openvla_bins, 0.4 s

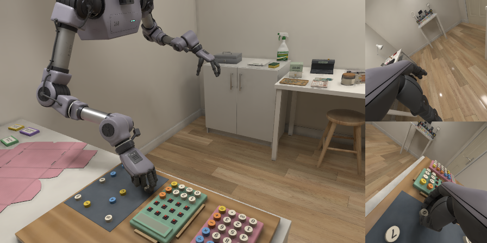R -120 216 870, 7 91 42, 76 22 -61, 15, tips 15 32 124, 22 63 125, 5 62 125, -11 40 65, -27 38 58. L 141 -271 1476, 8 90 42, -92 -10 39, 96, tips 15 12 123, 26 -105 124, 5 -106 125, -16 -106 122, -40 -102 103. Base. Camera 588, -8 -90 -42

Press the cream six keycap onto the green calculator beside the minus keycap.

131 111 115 131 158 142 0 128 126 129 128 128 128 128 129 128 128 128 126 128 128 127 128 128 128 128 128 128 255 128 128 128 128 128 128 128 128 128 128 128 128 128 128 128 128 128 128
